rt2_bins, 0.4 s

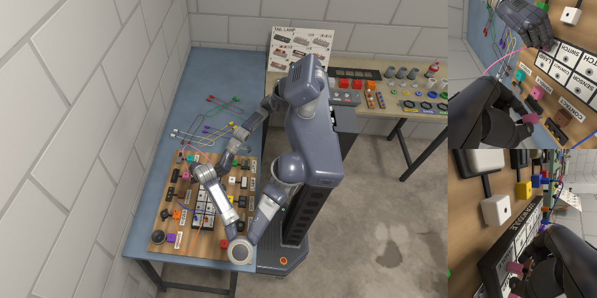R 382 -15 63, 72 13 -68, -21 98 -3, 12, tips 16 28 124, 16 67 125, 6 43 73, -10 40 62, -22 39 57. L 463 128 194, 55 9 -83, 16 96 21, 1, tips 16 -37 124, 16 -60 125, 7 -45 62, -10 -43 56, -22 -42 51. Base. Camera 241 778 1289, 7 -61 -79, -99 -12 0

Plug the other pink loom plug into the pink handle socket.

0 118 126 134 128 128 128 223 128 128 128 128 128 128 128 128 128 128 128 130 128 128 129 133 116 128 137 110 131 255 128 128 128 128 128 128 128 128 128 128 128 128 128 128 128 128 128 128
